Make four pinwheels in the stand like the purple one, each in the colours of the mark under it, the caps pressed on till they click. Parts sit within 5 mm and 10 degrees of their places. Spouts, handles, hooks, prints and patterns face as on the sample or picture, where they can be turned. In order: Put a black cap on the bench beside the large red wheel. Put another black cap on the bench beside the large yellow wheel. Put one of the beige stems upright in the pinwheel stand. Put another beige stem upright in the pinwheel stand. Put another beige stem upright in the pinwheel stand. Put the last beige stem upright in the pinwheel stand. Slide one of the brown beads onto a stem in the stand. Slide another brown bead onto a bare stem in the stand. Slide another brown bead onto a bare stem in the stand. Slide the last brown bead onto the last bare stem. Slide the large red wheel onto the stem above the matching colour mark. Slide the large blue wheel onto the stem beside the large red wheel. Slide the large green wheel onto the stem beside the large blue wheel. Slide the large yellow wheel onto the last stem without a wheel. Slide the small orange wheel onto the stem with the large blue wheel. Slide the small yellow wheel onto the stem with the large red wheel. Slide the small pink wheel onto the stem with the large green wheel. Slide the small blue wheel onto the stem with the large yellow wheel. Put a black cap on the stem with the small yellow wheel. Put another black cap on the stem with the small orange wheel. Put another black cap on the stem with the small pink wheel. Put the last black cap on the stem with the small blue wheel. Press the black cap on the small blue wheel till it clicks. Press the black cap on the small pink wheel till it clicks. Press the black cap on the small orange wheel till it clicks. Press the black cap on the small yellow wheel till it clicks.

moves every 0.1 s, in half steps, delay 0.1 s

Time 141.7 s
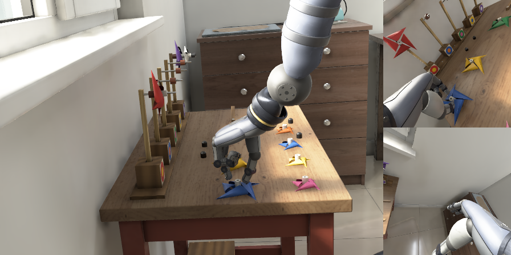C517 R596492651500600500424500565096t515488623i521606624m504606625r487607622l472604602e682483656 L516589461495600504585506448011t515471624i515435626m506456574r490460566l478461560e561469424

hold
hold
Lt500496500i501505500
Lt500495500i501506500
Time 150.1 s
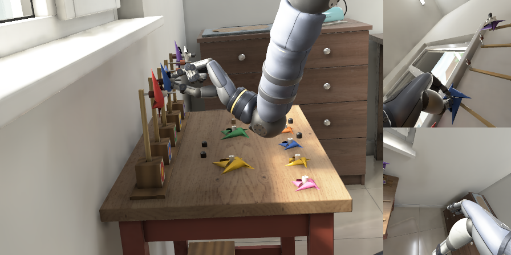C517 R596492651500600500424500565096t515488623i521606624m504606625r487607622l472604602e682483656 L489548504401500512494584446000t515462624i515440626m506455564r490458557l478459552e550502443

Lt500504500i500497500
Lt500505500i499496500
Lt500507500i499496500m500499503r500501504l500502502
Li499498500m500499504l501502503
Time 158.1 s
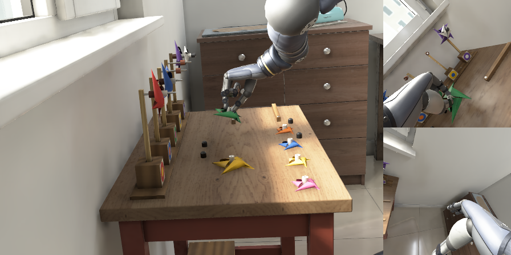C517 R596492651500600500424500565096t515488623i521606624m504606625r487607622l472604602e682483656 L521575549460592502583537457000t515462624i516440626m507455565r490458558l478459552e545512463

L496468483498506537500
L494468482497506539500
L494472482497504539500
L492474481498504537500
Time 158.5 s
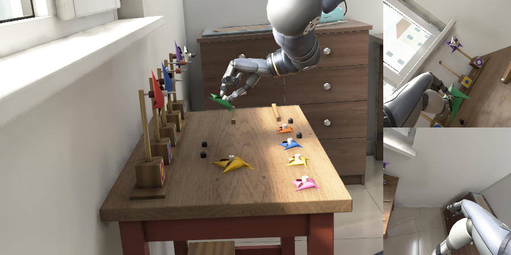C517 R596492651500600500424500565096t515488623i521606624m504606625r487607622l472604602e682483656 L519568546438579502569555454000t515462624i516440626m507455565r490458558l478459552e546512461

L492474481498504537500
L490474481498504540500
L490474481497506539500
L490474481498506537500
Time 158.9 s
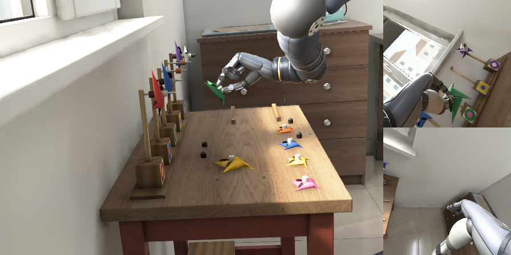C517 R596492651500600500424500565096t515488623i521606624m504606625r487607622l472604602e682483656 L517561542419558503549572451000t515462624i516440626m507455565r490458558l478459552e547513459

L488476483498504537500e498496499
L486476483497504539500e496496502
L484476484498506540500
L483480483498506537500
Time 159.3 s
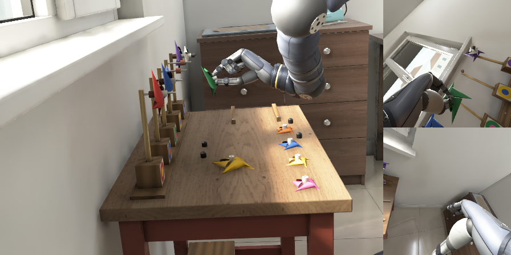C517 R596492651500600500424500565096t515488623i521606624m504606625r487607622l472604602e682483656 L513554537404529506521583448000t515462624i516440626m507455565r490458558l478459552e547512458

L476482485498504534500
L470486489499504533500
L471494497498504524500
L476500501497502516500
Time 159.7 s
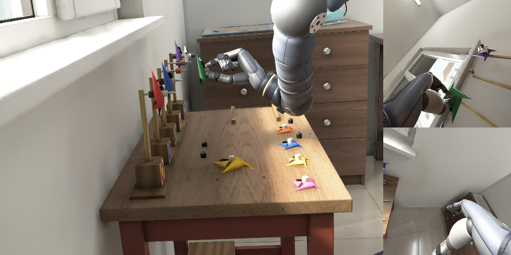C517 R596492651500600500424500565096t515488623i521606624m504606625r487607622l472604602e682483656 L508549534401502510496584446000t515462624i516440626m507455565r490458558l478459552e547512458

L486500501499500507500
L494500501
hold
hold
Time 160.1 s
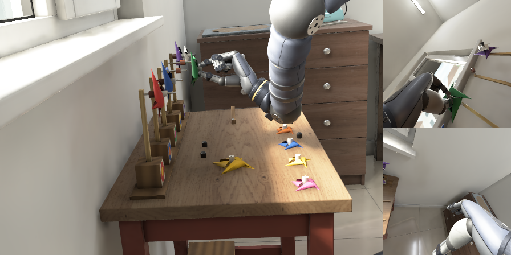C517 R596492651500600500424500565096t515488623i521606624m504606625r487607622l472604602e682483656 L505548535401495511490583446000t515462624i516440626m507455565r490458558l478459552e547513460

hold
hold
hold
hold
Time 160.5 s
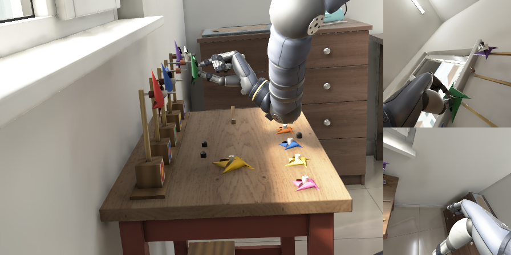C517 R596492651500600500424500565096t515488623i521606624m504606625r487607622l472604602e682483656 L505548535401495511490583446000t515462624i516440626m507455565r490458558l478459552e547513460

hold
hold
hold
hold
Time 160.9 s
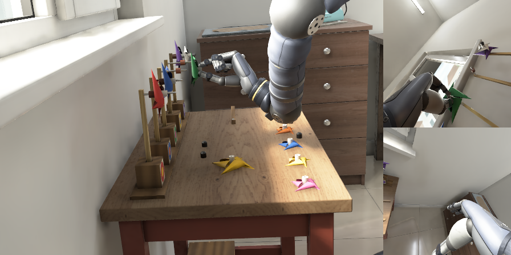C517 R596492651500600500424500565096t515488623i521606624m504606625r487607622l472604602e682483656 L505548535401495511490583446000t515462624i516440626m507455565r490458558l478459552e547513460

L496498499500500497500
L490498500499500494500
L484498500499500494500
L480498502501500496500
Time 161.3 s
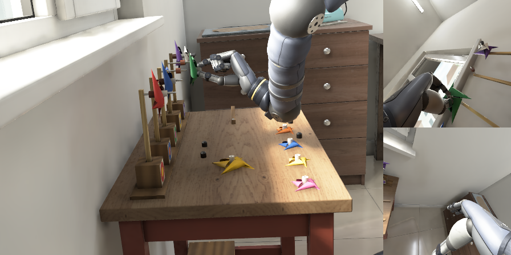C517 R596492651500600500424500565096t515488623i521606624m504606625r487607622l472604602e682483656 L503548535401497511492583445000t515462624i516440626m507455565r490458558l478459552e546512459

L477498502
L473498501
L467500502
L465500502
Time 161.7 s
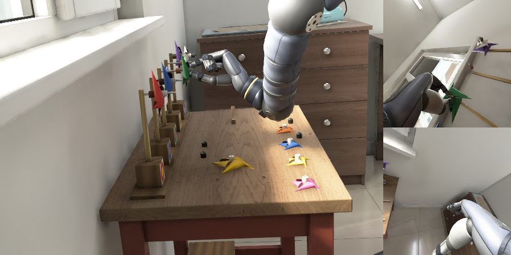C517 R596492651500600500424500565096t515488623i521606624m504606625r487607622l472604602e682483656 L498548535401499511493584446000t515462624i516440626m507455565r490458558l478459552e546511459

L469500503
L476500504
L489500501
L496500499
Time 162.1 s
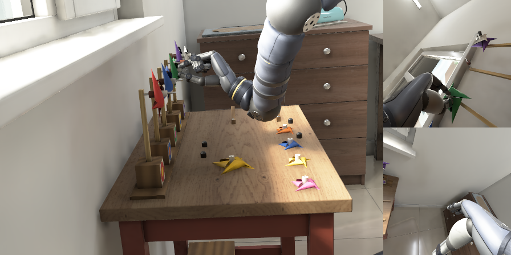C517 R596492651500600500424500565096t515488623i521606624m504606625r487607622l472604602e682483656 L492548536401499511493584446000t515462624i516440626m507455565r490458558l478459552e545511461

Lt502493498i500508498r500499499
hold
Lt502495498i501506498
Lt500498499i501502499r500501500
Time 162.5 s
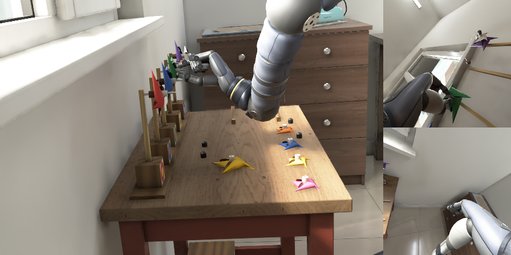C517 R596492651500600500424500565096t515488623i521606624m504606625r487607622l472604602e682483656 L491548536401499511493584446000t515462625i516440626m507455565r490458557l478459552e545511461

Lt499501500i500499500
L501502498t499502500i500498500
Lt500504500i500497500
L502500501t500505500i500496500
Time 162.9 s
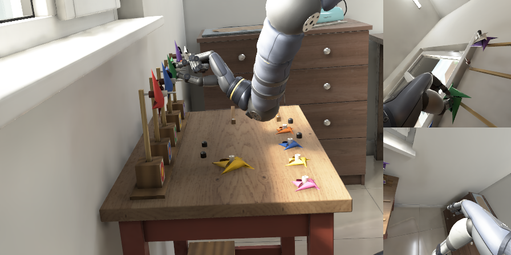C517 R596492651500600500424500565096t515488623i521606624m504606625r487607622l472604602e682483656 L491548535401499511493584446001t515463624i516438626m507455565r490459557l478459552e545511461

Lt500507500i500495500m500501503r500501504l500501503
Lt500506500i499499500m500502504l500501504
Lm500500503l500501503
Lm500500503r500500502l500500502
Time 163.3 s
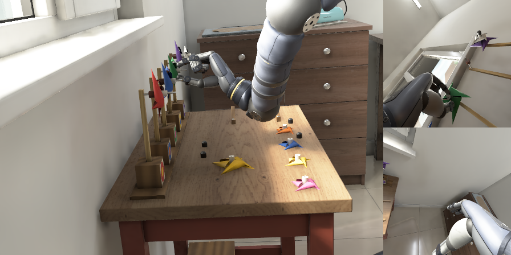C517 R596492651500600500424500565096t515488623i521606624m504606625r487607622l472604602e682483656 L491548536401499511493584446008t515469624i516434626m507456566r490459559l478460554e545511461

Lr500500502l500500502
Lr500500502
L504500498m499500502r500500502l501500502e497494503
L525500498501498496500r500500502
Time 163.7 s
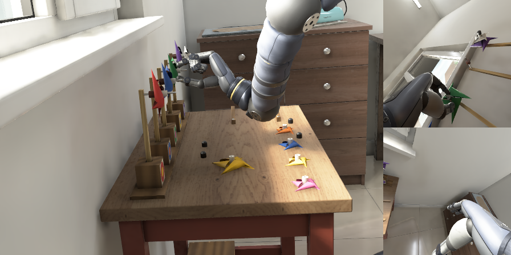C517 R596492651500600500424500565096t515488623i521606624m504606625r487607622l472604602e682483656 L491548536401499511493584446010t515471624i515435626m507457570r490460563l478460557e545511461

L551498495502496488500m500500502r500500502
L567502488504494480500m500500502r500500502l500501501
L569506479506492474500m500500502
L553510474507490469500m500500502
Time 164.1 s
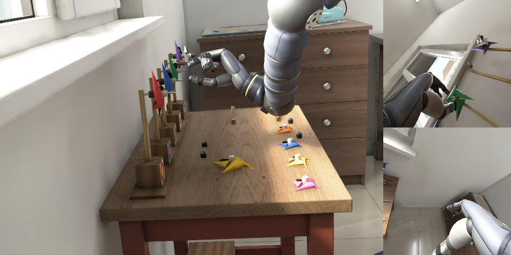C517 R596492651500600500424500565096t515488623i521606624m504606625r487607622l472604602e682483656 L501549534401508508502585447010t515471624i515435626m506457572r490460565l479460559e546510458

L533514470507490467500
L521518468508490465500
L517518467508490465500
L514518465507490467500e501478477
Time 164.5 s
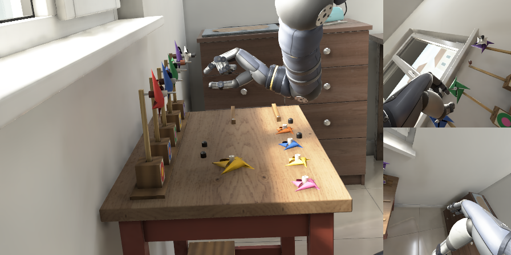C517 R596492651500600500424500565096t515488623i521606624m504606625r487607622l472604602e682483656 L510553527405532502527584453010t515471624i515435626m506457574r490460566l478461559e548508452

L511518465507490467500
L507518467508490465500
L505520465508490465500
L504520464508490465500
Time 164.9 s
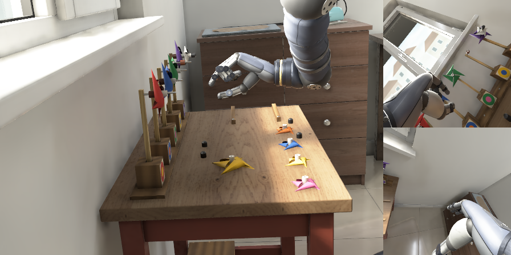C517 R596492651500600500424500565096t515488623i521606624m504606625r487607622l472604602e682483656 L512557520415553498549577459010t515471624i515435626m506457574r490460566l478461559e549503446

L504520464507490467500
L504520464507490467500
L502520463508490465500
L501522464508490465500
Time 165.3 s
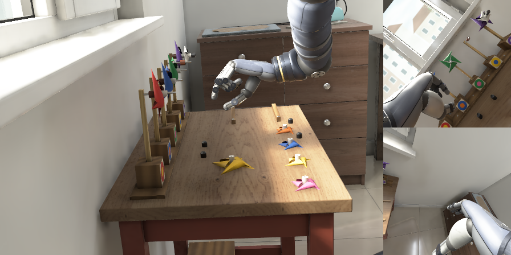C517 R596492651500600500424500565096t515488623i521606624m504606625r487607622l472604602e682483656 L514563511434575496573561469010t515471624i515435626m506457574r490460566l478461559e550496440

L501522464507490467500
L502524466507490467500
L501524467508490465500
L500526466506490464500
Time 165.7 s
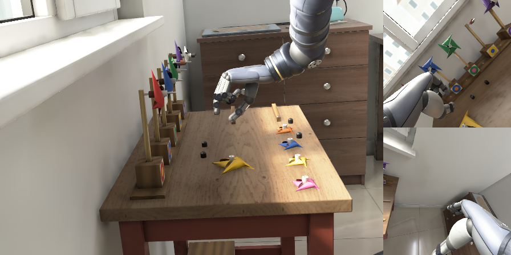C517 R596492651500600500424500565096t515488623i521606624m504606625r487607622l472604602e682483656 L515569504457590496588542478010t515471624i515435626m506457574r490460566l478461559e552488435

L500528466506490464500
L500530472507490467500
L499530476506490471500
L499526486504494480500
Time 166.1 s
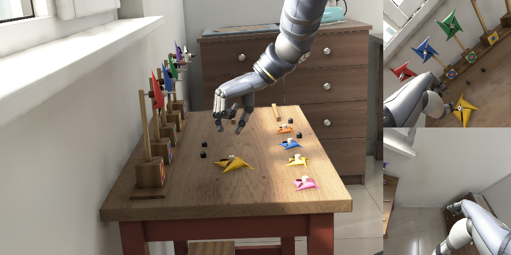C517 R596492651500600500424500565096t515488623i521606624m504606625r487607622l472604602e682483656 L516576497482598499598517487010t515471624i515435626m506457574r490460566l478461559e554482431

L498520493503496487500
hold
L500502500
L502500501500500500500
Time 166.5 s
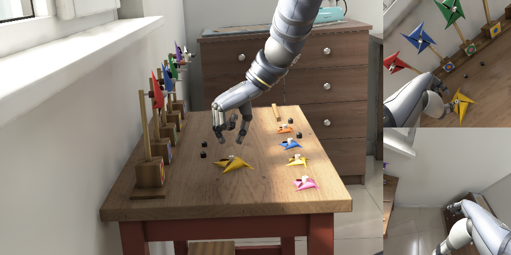C517 R596492651500600500424500565096t515488623i521606624m504606625r487607622l472604602e682483656 L516580495493600501599507491010t515471624i515435626m506457574r490460566l478461559e554482431

hold
L500500500
hold
hold
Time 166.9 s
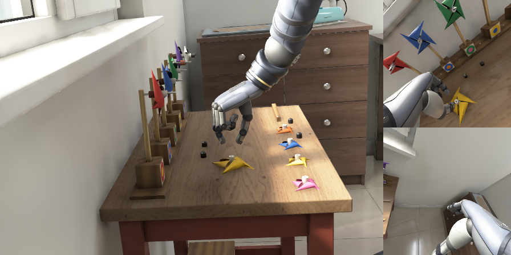C517 R596492651500600500424500565096t515488623i521606624m504606625r487607622l472604602e682483656 L516580495494600501599506491010t515471624i515435626m506457574r490460566l478461559e554482431

hold
hold
L500514500
L501530498
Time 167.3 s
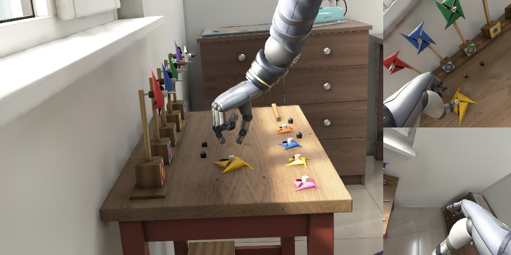C517 R596492651500600500424500565096t515488623i521606624m504606625r487607622l472604602e682483656 L516580495493600501599507491010t515471624i515435626m506457574r490460566l478461559e554482431

L501536498
L500534500
L502530501
L500522500
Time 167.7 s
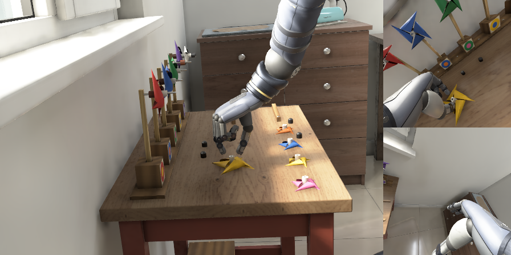C517 R596492651500600500424500565096t515488623i521606624m504606625r487607622l472604602e682483656 L516587495494600501599506491010t515471624i515435626m506457574r490460566l478461559e553486433

L500510500
L500502500
L500500500
Lt500496500i501505500
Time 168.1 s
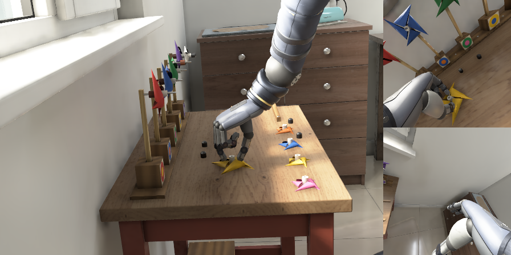C517 R596492651500600500424500565096t515488623i521606624m504606625r487607622l472604602e682483656 L516590495494600501599507491010t515471624i515435626m506457574r490460566l478461559e553488434

Lt500495500i501506500
Li501506500
Lt500495500i500507500
Lt500495500i500502499
